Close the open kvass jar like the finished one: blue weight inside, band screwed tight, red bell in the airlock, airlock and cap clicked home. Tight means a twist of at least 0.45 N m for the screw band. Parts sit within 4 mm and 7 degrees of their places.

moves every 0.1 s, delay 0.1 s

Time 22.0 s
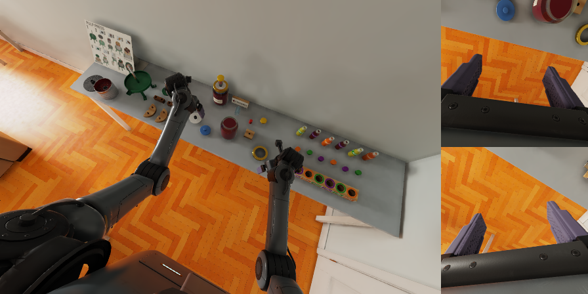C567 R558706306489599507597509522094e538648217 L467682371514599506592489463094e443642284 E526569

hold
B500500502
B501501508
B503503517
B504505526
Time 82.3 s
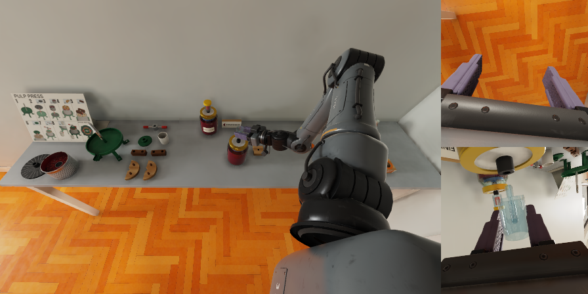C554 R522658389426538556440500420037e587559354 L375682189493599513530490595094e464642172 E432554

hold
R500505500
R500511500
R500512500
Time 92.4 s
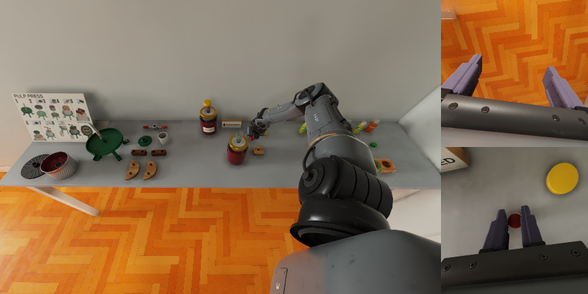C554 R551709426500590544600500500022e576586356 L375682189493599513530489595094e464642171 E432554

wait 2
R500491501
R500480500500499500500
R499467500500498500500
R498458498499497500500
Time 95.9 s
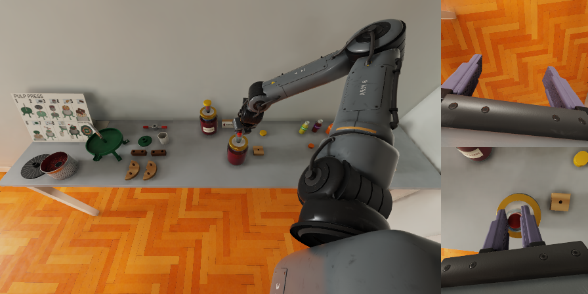C554 R523656389489590542597500524022e587544350 L375682189493599513530489595094e464642171 E432554

R499500500
hold
hold
hold
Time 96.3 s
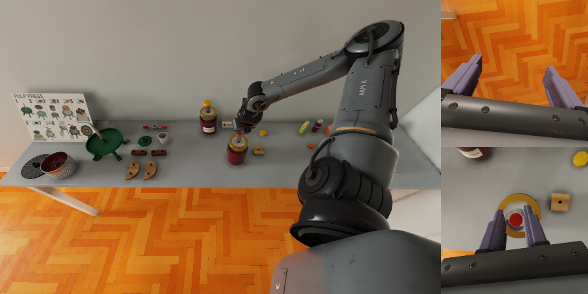C554 R523656389490590542597500524032e587545350 L375682189493599513530489595094e464642171 E432554

R500499500500500500537
R501492500
R503484502500500500534
R513482512500502500500
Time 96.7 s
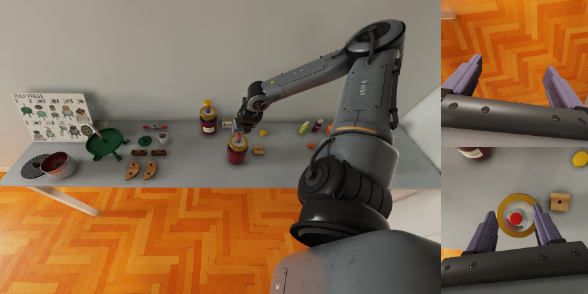C554 R523654389490590542597500524068e588542349 L375682189493599513530490595094e464642171 E432554

R524485523500505500500
R533496529500506500500
R536508531500505501500
R535518530500505501500
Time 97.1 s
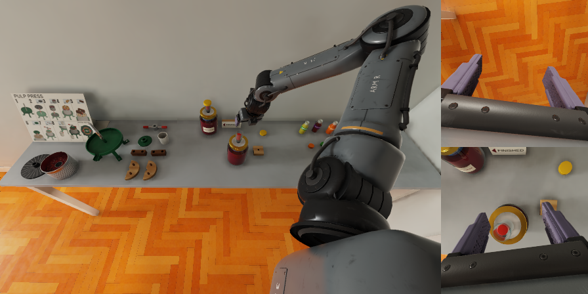C554 R533649398492590543598500518080e590537346 L375682189493599513530489595094e464642171 E432554

R533523529501506500500
R532528527501506500500
R530532526501506500500
R528535524501506500500
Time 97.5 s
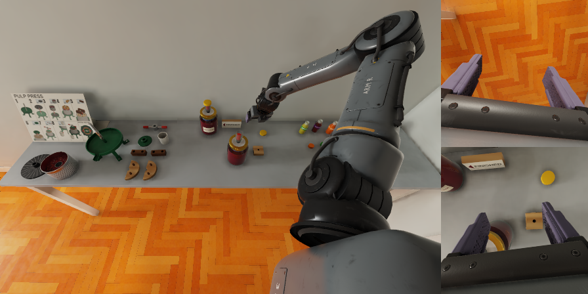C554 R548659411495590544600500510080e590541347 L375682189493599513530489595094e464642171 E432554

R526537522500506500500
R525538520500506500500
R524539519501506500500
R522541518501506499500
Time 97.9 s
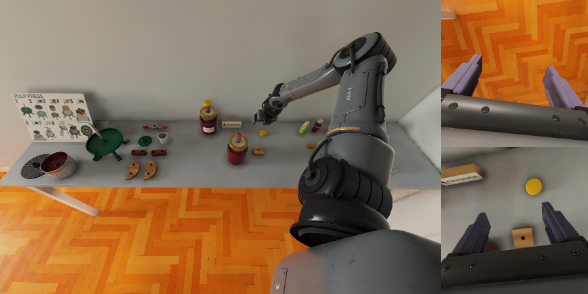C554 R561678422500590544600500500080e585557354 L375682189493599513530489595094e464642171 E432554

R521543517501506499500
R517542515501506500500
R514539513500505500500
R509530510500504500500
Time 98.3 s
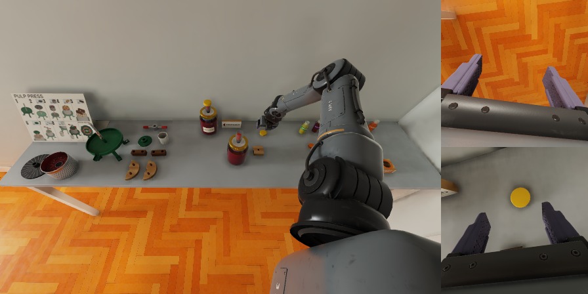C554 R569696430504589545600500491080e580575356 L375682189493599513530490595094e464642171 E432554

R505520507501503500500
R502510504
hold
hold
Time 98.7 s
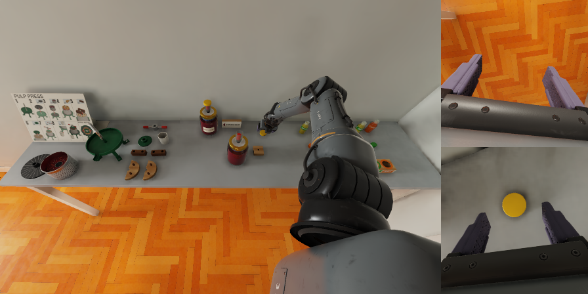C554 R571704432506589545599500488080e578581356 L375682189493599513530490595094e464642171 E432554

hold
R500506503500500500491
R500513507500500500480
R500518510
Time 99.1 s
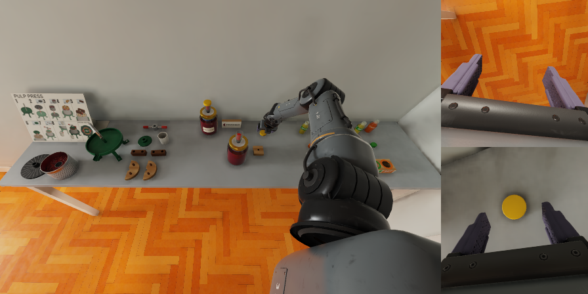C554 R572705434506589545599500488080e578583356 L375682189493599513530489595094e464642171 E432554

R501520512
R501518510
R500514507
R500507505
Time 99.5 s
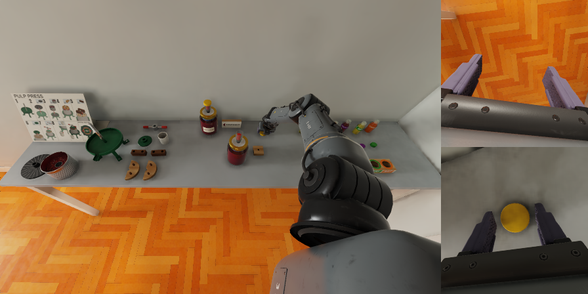C554 R572713438506589545599500488060e573595355 L375682189493599513530490595094e464642171 E432554

R500502502
hold
R500500500500500500476
hold
hold
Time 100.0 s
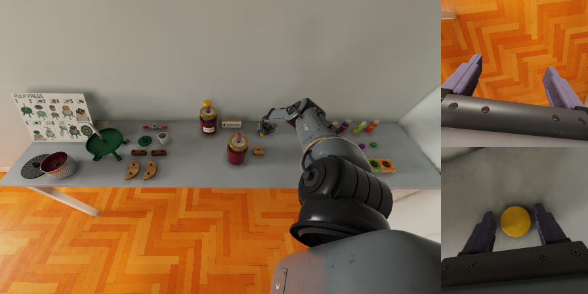C554 R572714439506589545599500488060e571598354 L375682189493599513530490595094e464642171 E432554

hold
hold
hold
hold
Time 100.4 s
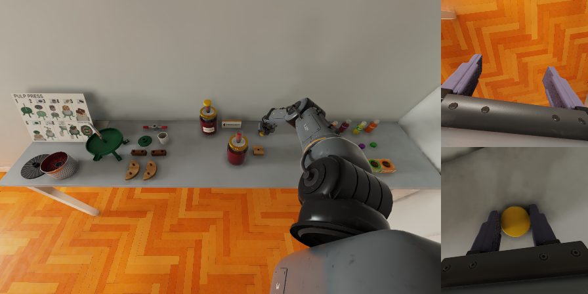C554 R572714439506589545599500488044e571598354 L375682189493599513530489595094e464642171 E432554

hold
R500491499
R498480498500499500490
R494468494500497500500
R487460488500496500500
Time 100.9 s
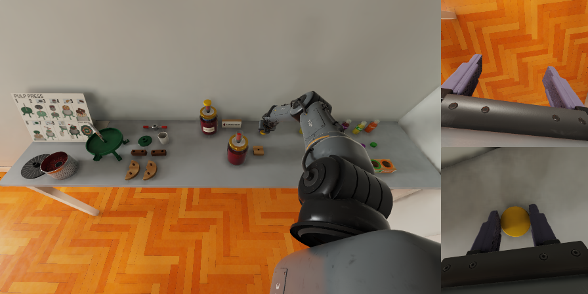C554 R571709438505589545599500489044e573593355 L375682189493599513530489595094e464642171 E432554

R482456483499495500500
R479455479499494500500
R477456478499494500500
R476456477500494501500e515458492
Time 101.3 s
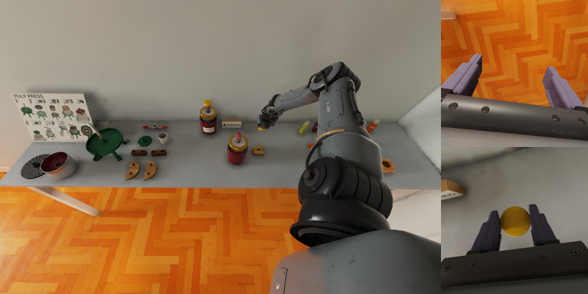C554 R562687429501589545600499498044e583565356 L375682189493599513530489595094e464642171 E432554

R475457476500494501500e516463489
R475459475499495500500
R474460474499495500500
R472461473500494500500
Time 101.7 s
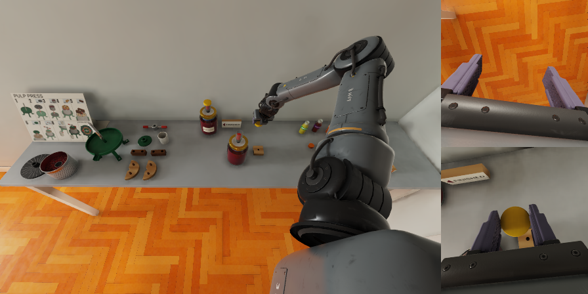C554 R551668418497589545600500506044e589550351 L375682189493599513530489595094e463642171 E432554

R471464471500494500500
R469467470499494500500
R467470468499494500500
R466475467500494500500
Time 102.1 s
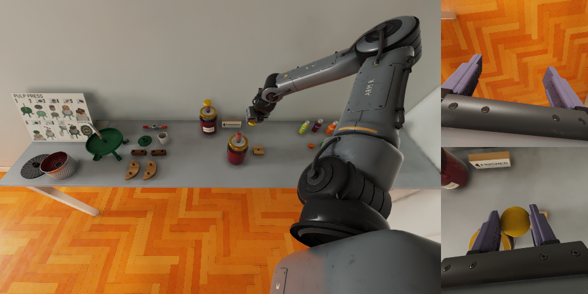C554 R538653404493589545599500515044e591541346 L375682189493599513530490595094e463642171 E432554

R466485466500495500500
R467495467499495500500
R476506476499496500500
R487513487500497500500
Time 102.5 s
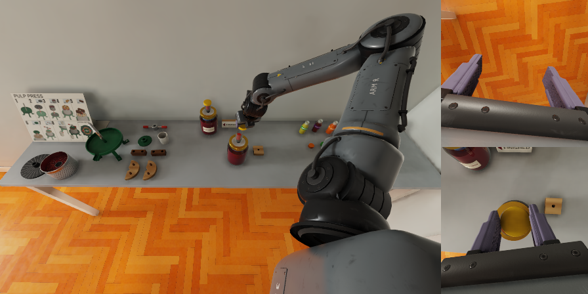C554 R525650391490589544597500523044e590542348 L375682189493599513530490595094e464642171 E432554

R495510495
hold
R500500500
R500500500
R500501500
R500504500
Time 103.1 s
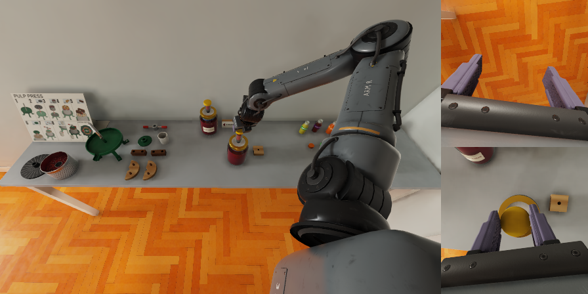C554 R523653389489589544597500524044e589544349 L375682189493599513530490595094e464642171 E432554

R500508500
R500509500
R500508500
hold
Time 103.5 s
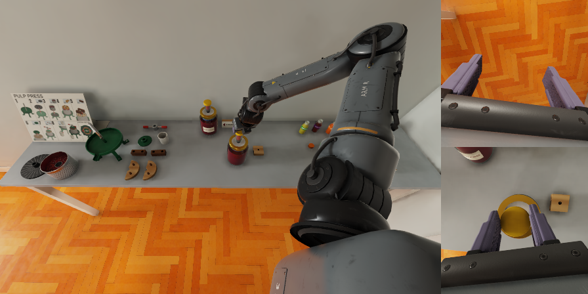C554 R523656389489589544597500524044e588546350 L375682189493599513530489595094e464642171 E432554

hold
hold
R500505499
R501510498499500500500
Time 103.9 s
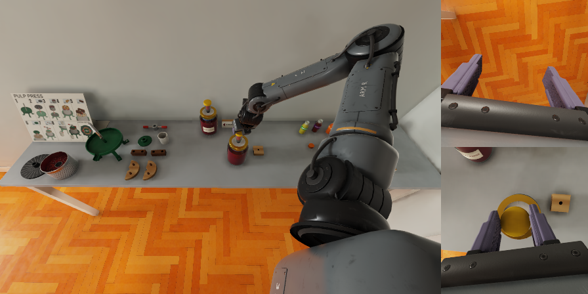C554 R523657390489589544597500524044e588547350 L375682189493599513530489595094e464642171 E432554

R501510497
R501511495498500499500
R501514494
R502516493
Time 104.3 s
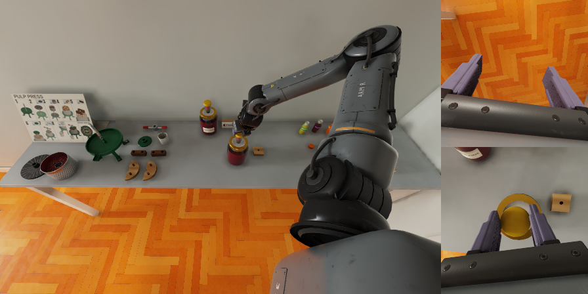C554 R523658389490589544597500524044e588547350 L375682189493599513530489595094e464642171 E432554

R502517493
R502516493497499499500
hold
hold
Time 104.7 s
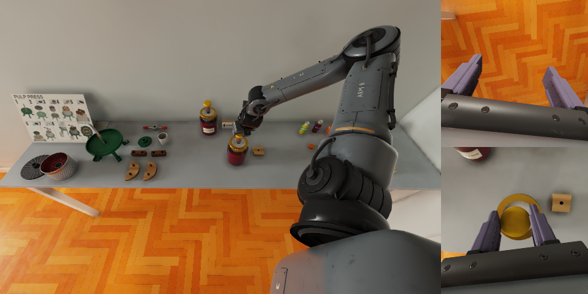C554 R523658389489589544597500524044e588547350 L375682189493599513530489595094e464642171 E432554

R501507496499500499500
R500500499500500500500
R500499500
hold
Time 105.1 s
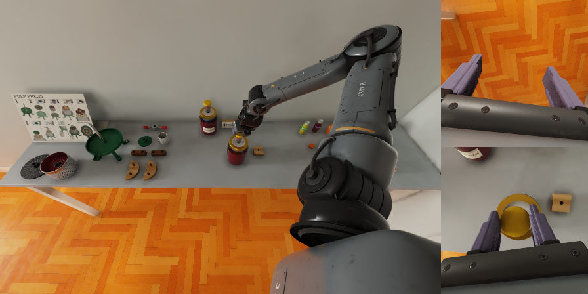C554 R523658389489589544597500524044e588547350 L375682189493599513530490595094e464642171 E432554

hold
hold
R500498500500500500518
hold
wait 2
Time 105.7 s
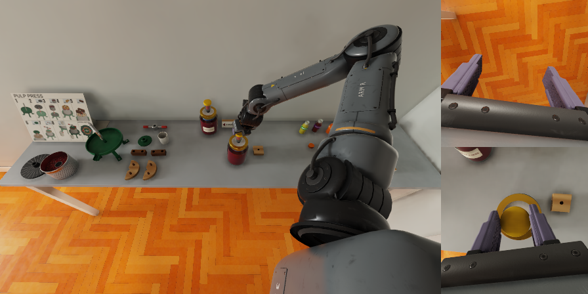C554 R523658389489589544597500524044e588547350 L375682189493599513530490595094e463642171 E432554

hold
hold
R500500499
R500493500
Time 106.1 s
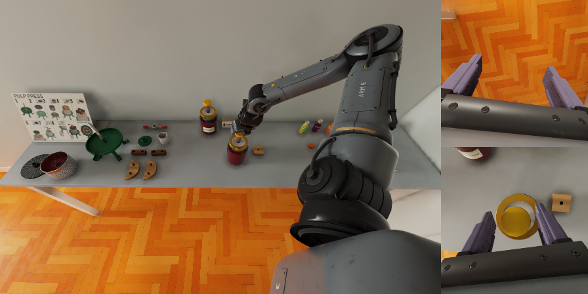C554 R523658389489589544597500524062e588547350 L375682189493599513530489595094e464642171 E432554

R501485500500499500500
R506481500502496501500
R511481500503492502509
R516487500505488504500e518475478
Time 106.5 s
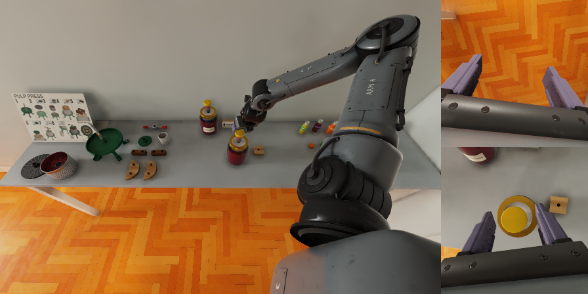C554 R526650389485588546595501530062e591539345 L375682189493599513530489595094e464642171 E432554

R519494500506486505516
R520497500506485505500
R520496500506485505518
R520495500506486505500
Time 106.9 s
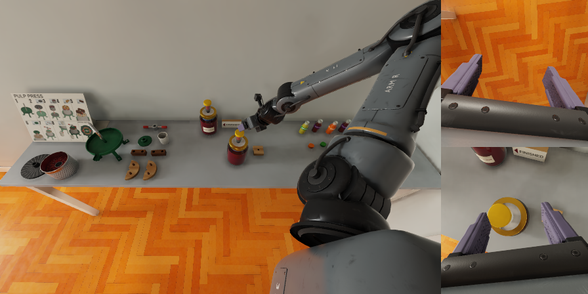C554 R534648389468582548586504550086e599531336 L375682189493599513530489595094e464642171 E432554

R520496499506486505508
R520496499506485505500
R520496500507485505500
R520496500507485505500
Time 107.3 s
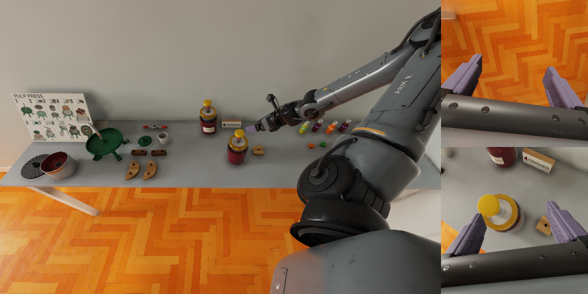C554 R543646389452574547573504568094e603528330 L375682189493599513530489595094e464642171 E432554

R519496499506486505500
R519496499506487504500
R518497499506487504500
R514498499504490503500
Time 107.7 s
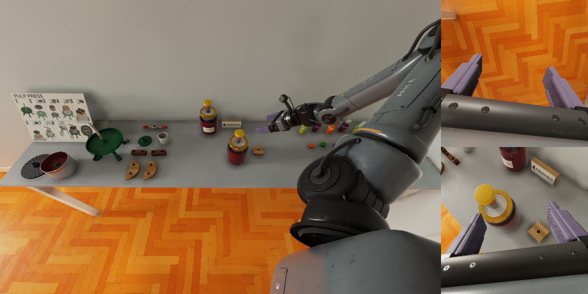C554 R551644389440568543559501581094e606529328 L375682189493599513530489595094e464642171 E432554

R509498499503493502500
R504499499
hold
hold
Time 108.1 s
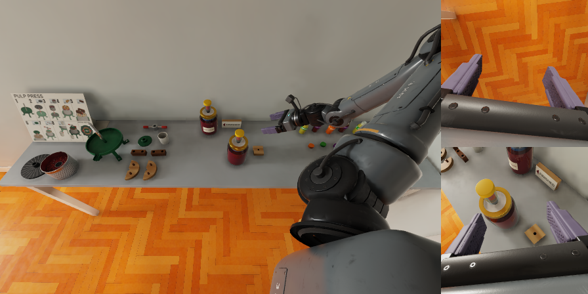C554 R554644388435564540552500586094e608531328 L375682189493599513530489595094e464642171 E432554

hold
hold
hold
hold
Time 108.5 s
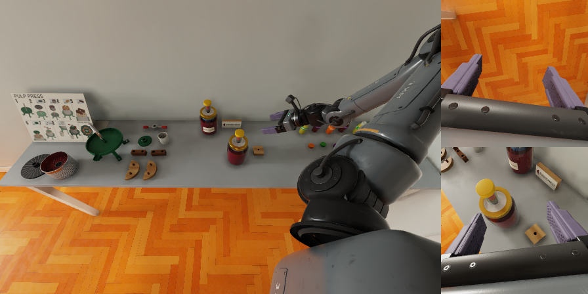C554 R554644388435564540552500586094e608531328 L375682189493599513530489595094e464642171 E432554

hold
hold
hold
hold
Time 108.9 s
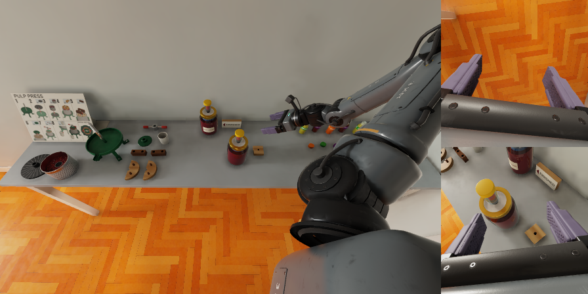C554 R554644388435564540552500586094e608531328 L375682189493599513530489595094e464642171 E432554

done
